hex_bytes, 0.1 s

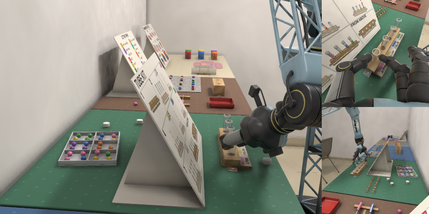R 197 342 885, -34 57 75, 91 0 42, 18, tips 0 -21 176, 30 95 176, 0 20 178, -30 95 176. Base. Camera 402, 0 27 96, 100 -1 0

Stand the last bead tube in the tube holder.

89F7F871D7F37E38CFE208008008008008C17868007E47F48008C1786800800800
